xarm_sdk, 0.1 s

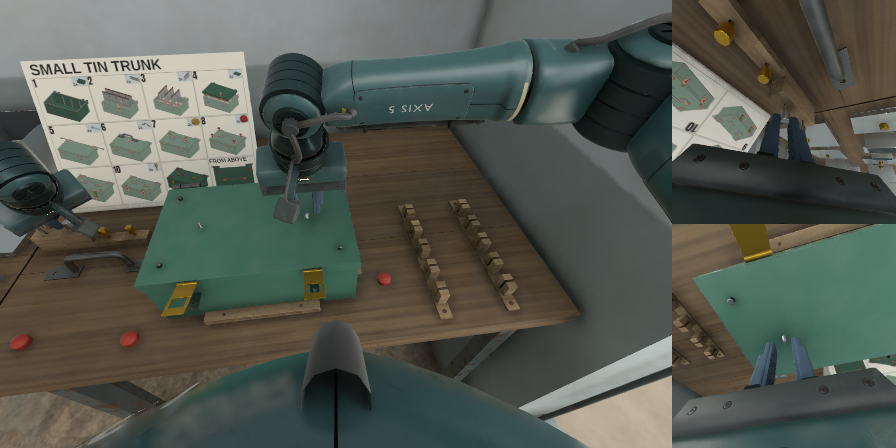R 451 48 948, 26 4 -97, -12 99 0, 22. L 491 512 872, 36 45 -82, -79 62 0, 12. Base. Head 0 48. Camera 108 0 1287, 67 0 -74, 0 -100 0
right.set_servo_cartesian([451.0, 47.8, 948.1, 179.8, 15.1, -173.0])
right.set_gripper_position(170)
left.set_servo_cartesian([491.0, 512.1, 872.1, -179.8, 35.0, -127.9])
left.set_gripper_position(89)
base.move(0.0, 0.0, 0.0)
head.move(0.0, 48.1)

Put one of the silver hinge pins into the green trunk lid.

right.set_servo_cartesian([451.0, 47.9, 948.1, 179.7, 15.2, -173.0])
left.set_servo_cartesian([490.9, 512.1, 876.1, -179.8, 35.0, -127.9])
left.set_gripper_position(0)
base.move(0.1, 0.0, 0.0)
head.move(0.1, 48.0)
